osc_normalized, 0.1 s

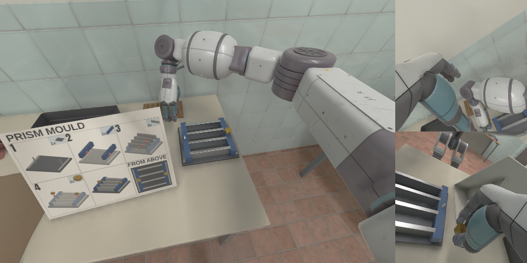R 711 -13 116, 0 0 -100, -94 34 0, 19, tips 22 36 153, 29 77 154, 6 74 154. L 665 -72 588, 0 0 -100, -100 0 0, 119, tips 22 14 152, 30 -130 154, 6 -130 154. Base. Head -11 49. Camera 203 -16 575, 65 -13 -75, -20 -98 0

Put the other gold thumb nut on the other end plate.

[-0.039, -0.017, -0.002, 0.000, 0.009, 0.084, 0.93, 0.000, 0.000, 0.000, 0.000, 0.000, 0.000, 0.000, 0.000, 0.000, 0.000, 0.000, 0.000, 0.000, 0.000, 0.000, -1.00, 0.000, 0.000, 0.000, 0.000, 0.000, 0.000, 0.000, 0.000, 0.000, 0.000, 0.000, 0.000, 0.000, 0.000]
